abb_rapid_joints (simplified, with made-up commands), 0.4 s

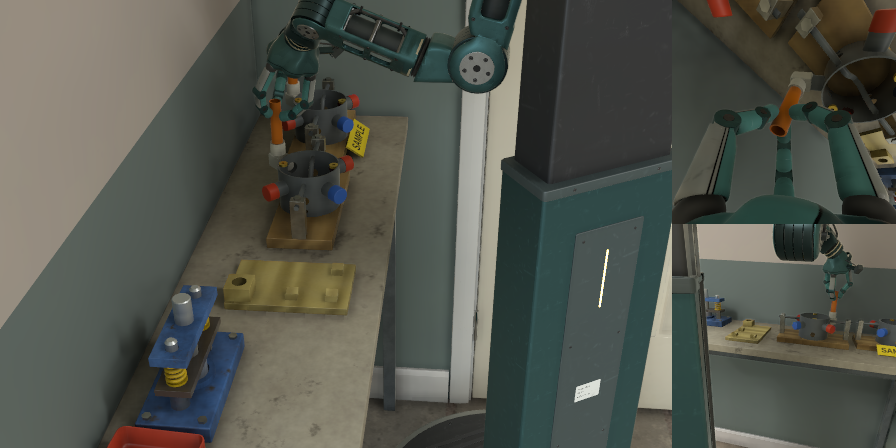R joints -55 5 106 -42 -79 -104, 386 296 170, 25 25 -93, -93 32 -17, 15, tips 0 -16 151, 14 8 151, -14 8 151. Torso joints 835. Base. Camera -1032 758 812, 80 -32 -51, -39 -92 -3
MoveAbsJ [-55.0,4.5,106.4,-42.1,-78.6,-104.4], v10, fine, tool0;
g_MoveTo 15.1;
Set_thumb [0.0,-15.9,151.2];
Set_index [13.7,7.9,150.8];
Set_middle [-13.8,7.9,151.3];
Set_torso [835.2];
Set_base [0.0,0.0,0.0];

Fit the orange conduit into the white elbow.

MoveAbsJ [-55.0,5.0,109.1,-41.7,-81.0,-106.6], v40, fine, tool0;
g_MoveTo 20.6;
Set_thumb [0.0,-19.6,150.6];
Set_index [15.4,9.3,151.1];
Set_middle [-15.4,9.3,151.7];
